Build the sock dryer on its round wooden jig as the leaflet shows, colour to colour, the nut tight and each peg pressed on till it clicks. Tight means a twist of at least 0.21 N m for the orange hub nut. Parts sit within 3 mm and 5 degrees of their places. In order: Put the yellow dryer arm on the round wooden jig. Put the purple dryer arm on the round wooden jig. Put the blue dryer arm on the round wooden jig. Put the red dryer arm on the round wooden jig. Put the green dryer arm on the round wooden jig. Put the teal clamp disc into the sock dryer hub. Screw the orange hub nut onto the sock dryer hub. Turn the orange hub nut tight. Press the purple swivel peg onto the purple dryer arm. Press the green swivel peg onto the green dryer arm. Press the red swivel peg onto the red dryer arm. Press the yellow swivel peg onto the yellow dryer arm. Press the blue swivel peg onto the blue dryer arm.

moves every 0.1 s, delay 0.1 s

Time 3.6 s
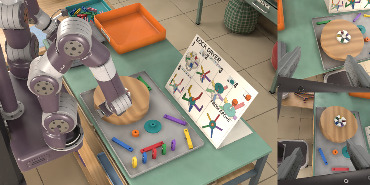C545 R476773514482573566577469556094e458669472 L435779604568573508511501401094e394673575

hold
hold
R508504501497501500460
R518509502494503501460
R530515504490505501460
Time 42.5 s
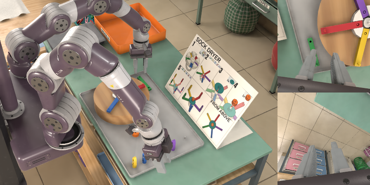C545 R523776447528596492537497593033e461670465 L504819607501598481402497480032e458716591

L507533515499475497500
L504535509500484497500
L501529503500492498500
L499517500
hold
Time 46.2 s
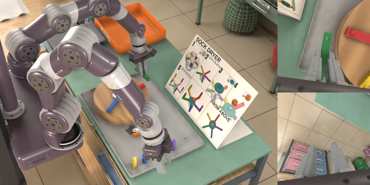C545 R523776447528596492537497593033e461670465 L506824611514598483422501438014e457722596

L466462475500481502500
L459470471500479501500
L455479468499478501500
L452486466499477501500
L453496466499476501500
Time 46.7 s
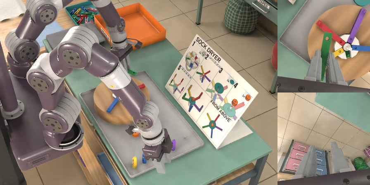C545 R523776447528596492537497593033e461670465 L486808596519598490451501413014e446694586

L455506468499477500500
L463520475500482500500
L471531482500486500500
L482533490499491500500
L491529495500495500500
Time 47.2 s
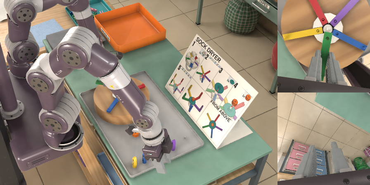C545 R523776447528596492537497593033e461670465 L467817583522598497484500401014e434694575

L496517498
hold
hold
L499499500
hold
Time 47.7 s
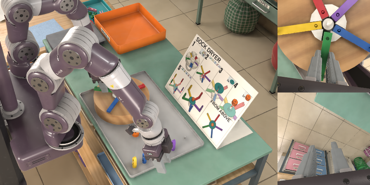C545 R523776447528596492537497593033e461670465 L466824582522598497487500401014e432702573

L501501501499500500500
L502502501
L501504501
L499505500
L499503500
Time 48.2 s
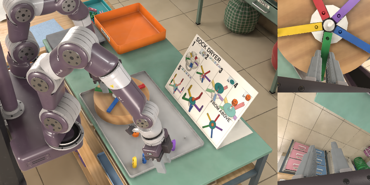C545 R523776447528596492537497593033e461670465 L466825582522598496487499401014e433703574

L500500501
L499501501
L499501501
L499502500
L499503499
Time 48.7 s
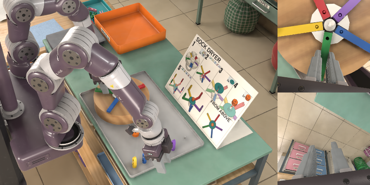C545 R523776447528596492537497593033e461670465 L467826583522598497486499401014e434705575

L499503499
L499503500
hold
hold
hold
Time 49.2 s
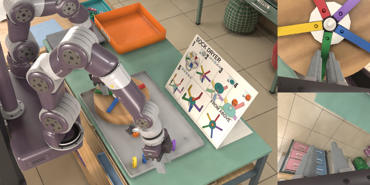C545 R523776447528596492537497593033e461670465 L466828582522598497487500401014e433707574

L499499500500500500518
hold
hold
L499500500
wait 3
L500487500500501500500
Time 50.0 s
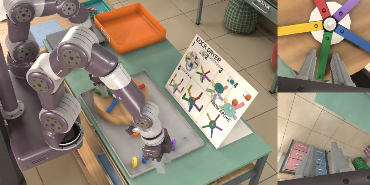C545 R523776447528596492537497593033e461670465 L466828582522598497487500401032e433707574

L503474498500502500513
L513470490500505500500
L525472482500507500500
L536482475500509501500
L544493471500509501500
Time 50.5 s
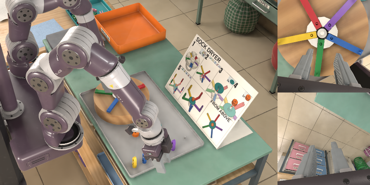C545 R523776447528596492537497593033e461670465 L472816578522597496480500402045e438695572

L547500469499509500500
L548503468499509499500
L547506468499509499500
L546508468499509499500
L543511471500509498500
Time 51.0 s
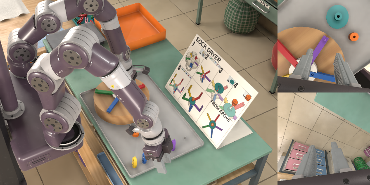C545 R523776447528596492537497593033e461670465 L497817561519598492463499407045e459697563

L540515474500508498500
L534521477499507499500
L526527481499506499500
L516528489
L507525495500502498500
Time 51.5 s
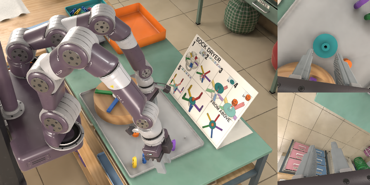C545 R523776447528596492537497593033e461670465 L517827548518598489451499413045e469713555

L501514498
L499505499
hold
hold
L497508499
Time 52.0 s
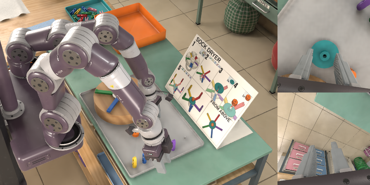C545 R523776447528596492537497593033e461670465 L519835546519598489449500414045e471720553

L495516498499500500500
L496516498
L498511500
L498506500
L499501501
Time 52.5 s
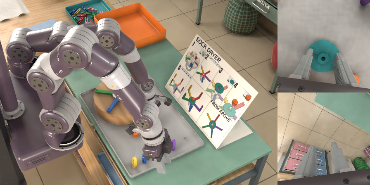C545 R523776447528596492537497593033e461670465 L518841546519597488449499414045e472725553

hold
hold
L499499500
L499499500500500500460
L499499500500500500460
L498499500500500500460
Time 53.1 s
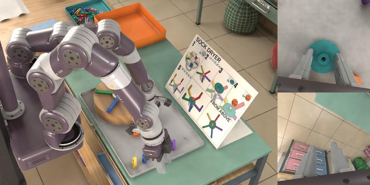C545 R523776447528596492537497593033e461670465 L518842546519597488449499414043e472726553

L498499500500500499490
L499499501500500499490
L499499501500500500490
hold
hold
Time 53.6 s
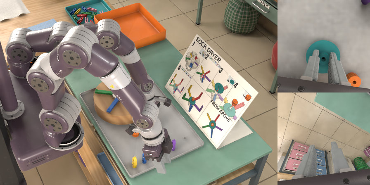C545 R523776447528596492537497593033e461670465 L518842546519597488449500414022e472726553

hold
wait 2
L498486500
L498472501
L495462504
L490457508
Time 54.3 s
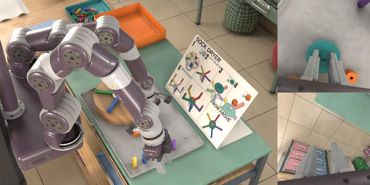C545 R523776447528596492537497593033e461670465 L518836546520597488449500414022e471720553

L484456515
L477460522500501501500
L469470529
L464480534
L460488538
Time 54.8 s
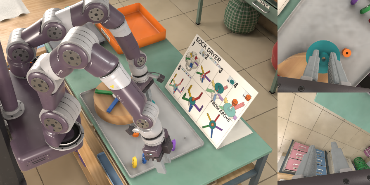C545 R523776447528596492537497593033e461670465 L509815555520597488448500414022e462699560

L458494540
L458498538500501501500
L461501534
L471507525
L481511515
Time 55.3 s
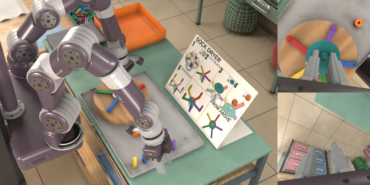C545 R523776447528596492537497593033e461670465 L488811576520597487448500415022e452692575

L490508507
hold
hold
hold
L498502499500500501500
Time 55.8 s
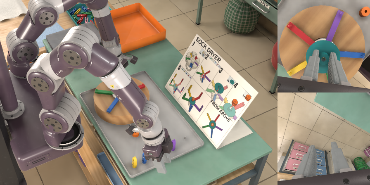C545 R523776447528596492537497593033e461670465 L484815580519597488448500415022e450694578

L498505498
L499506499
L499505500
L498505500
L499505500
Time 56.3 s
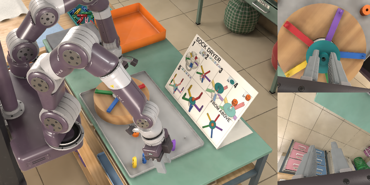C545 R523776447528596492537497593033e461670465 L484818579518598488448499415022e452696578

L498507500
L499507500
L499507500
L499507500
L499507500
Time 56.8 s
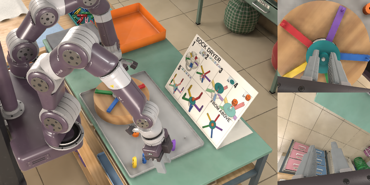C545 R523776447528596492537497593033e461670465 L484822579518598488448499415022e453700579

L498506500
L498503500
L499500500
hold
hold
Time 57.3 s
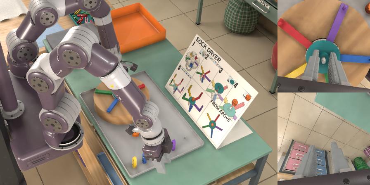C545 R523776447528596492537497593033e461670465 L484824579519597488448499415022e453703579

L499500499500500500518
hold
hold
hold
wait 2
L499486499501501501500
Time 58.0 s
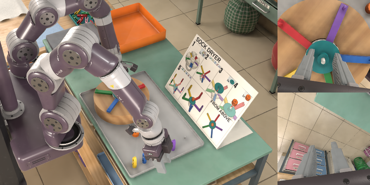C545 R523776447528596492537497593033e461670465 L484825579519598488448499415040e453703579

L501474495501502502511
L506479481502504505500
L510488466503506508500
L513498455503508508500
L516507449504508508500
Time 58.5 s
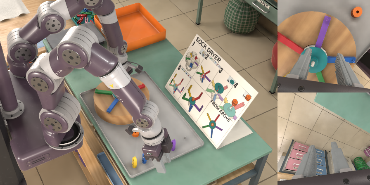C545 R523776447528596492537497593033e461670465 L487816569509599491442497419051e457695571

L517512448505508506500
L517515449504507503500
L516520453503507501500
L514525459502506499500
L510527470501505499500
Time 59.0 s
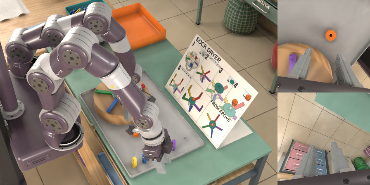C545 R523776447528596492537497593033e461670465 L496826541499600499431499428051e465705548

L505527483
L501519493500501499500
L499508498
hold
hold
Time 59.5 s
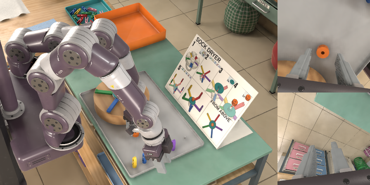C545 R523776447528596492537497593033e461670465 L499835534500600501428500431051e469716540

L499508502
L500517503499500499500
L499518502
L498514501
hold
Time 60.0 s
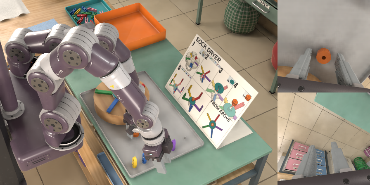C545 R523776447528596492537497593033e461670465 L499842535500600500428500431051e470721541

L499500500
L499499500
L499499500500500500460
L499499501500500500460
L499499501500500500470
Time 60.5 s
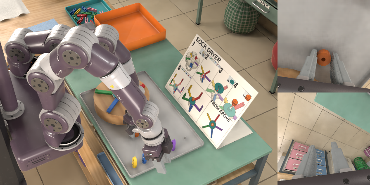C545 R523776447528596492537497593033e461670465 L499843535500600500428500431027e471723540

hold
L499499500
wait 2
L499485501500499500500
L498470504500497500500
L494461513500494500500
L491458523500491500500
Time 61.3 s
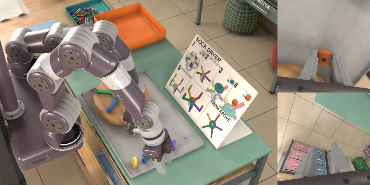C545 R523776447528596492537497593033e461670465 L499837536501600500429500429027e469717541

L487461535500488501500
L483469545500486501500
L480476552501485501500
L478482556501485501500
L479486554501485501500
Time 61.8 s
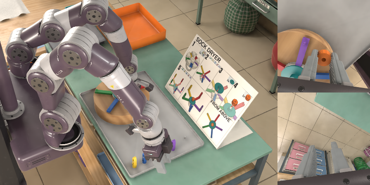C545 R523776447528596492537497593033e461670465 L492818556501600499447500415027e462698556

L480489551501485501500
L484497539501488501500
L489506525501491500500
L494506512501494500500
L497502504
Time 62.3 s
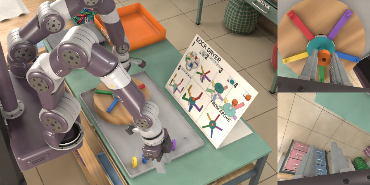C545 R523776447528596492537497593033e461670465 L483816579501600500469500405027e457695572

hold
hold
L498502501
L498505501
L498506501500500501500
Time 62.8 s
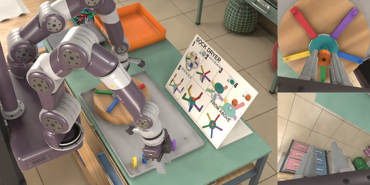C545 R523776447528596492537497593033e461670465 L483817580500600500471500404027e457695573

L498505500
L498505500
L499506500
hold
hold
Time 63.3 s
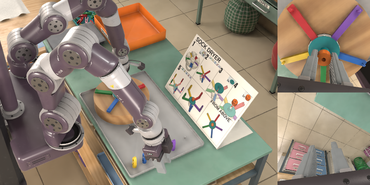C545 R523776447528596492537497593033e461670465 L483820580499600500471500404027e459698573

hold
L498500500499522500500
L498500500499544500500
L499499500500550500500
L499499500499551500500
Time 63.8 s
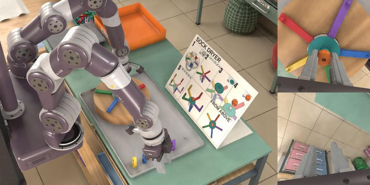C545 R523776447528596492537497593033e461670465 L482821580500600500442500419027e459699573

L499499500499550500500
L499499500499551500500
L499499500499551500500
L499499500499551500500
L499499500499551501500
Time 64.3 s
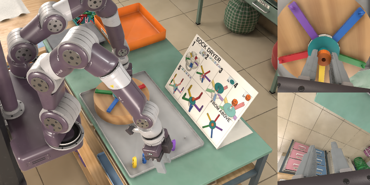C545 R523776447528596492537497593033e461670465 L482821580500600500400500503027e459699573

L499500500499551501500
L498500500500550500500
L498500500500551500500
L498500500500551500500
L499499500499551500500
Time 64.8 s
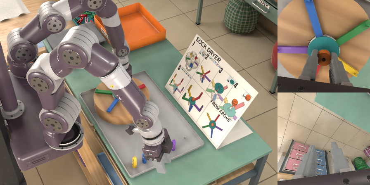C545 R523776447528596492537497593033e461670465 L483821580499600500447500585027e459699573

L499499500499552501500
L499499500500551500500
L498499500500551500500
L499499500499550500500
L499499500499551500500
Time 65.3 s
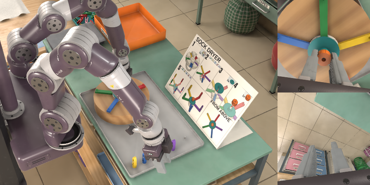C545 R523776447528596492537497593033e461670465 L482821580499600500542500591027e458699573

L499500500499552500500
L498500500499551500500
L498500500499550500500
L498500500499550500500
L498500500499552500500
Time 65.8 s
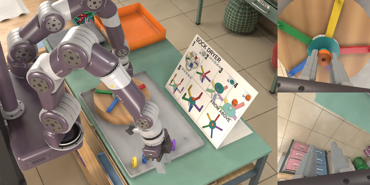C545 R523776447528596492537497593033e461670465 L483821580500600500599500517027e458699573

L498500500499551500500
L498500500499550501500
L498500500499551501500
L498500500499548501500
L498500500500530501500
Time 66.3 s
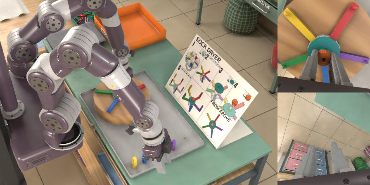C545 R523776447528596492537497593033e461670465 L483821580500600500569500427027e458699573

L498500500500510500500
hold
hold
L499499500500500501517
hold
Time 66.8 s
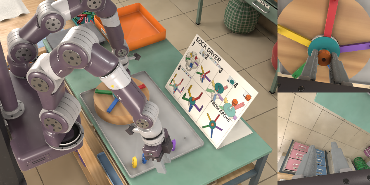C545 R523776447528596492537497593033e461670465 L483821580500600500547500412027e458699573

hold
hold
L499499501500496500500
L499500501500477500500
L499500500500456500500
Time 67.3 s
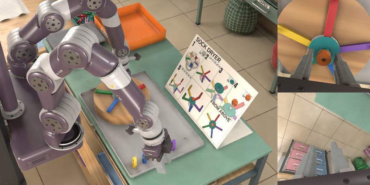C545 R523776447528596492537497593033e461670465 L483821580499600500549500413044e458699573

L499499500501448500500
L498499500501446500500
L498499500501445500500
L499499500500445500500
L499499500500446500500
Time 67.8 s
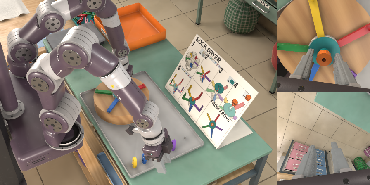C545 R523776447528596492537497593033e461670465 L482821580499600500599501489044e458699573

L499500500501446500500
L499500500501445500500
L499499500500446500500
L499499500500445500500
L499499501501446500500
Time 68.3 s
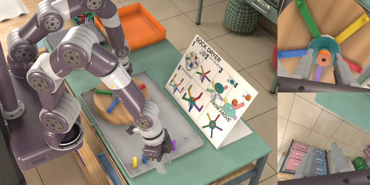C545 R523776447528596492537497593033e461670465 L483821580499600500559501581044e458699573

L499499500501446500500
L498499500500446499500
L498499500500445499500
L499499500500445500500
L499500500500446500500
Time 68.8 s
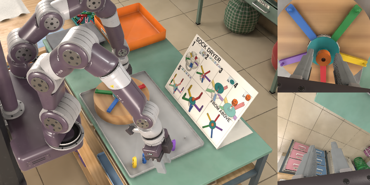C545 R523776447528596492537497593033e461670465 L482821580500600500459500591044e457699573

L499500500500446500500
L499499500500446500500
L499499500501446500500
L499499500501445500500
L499499500500446500500
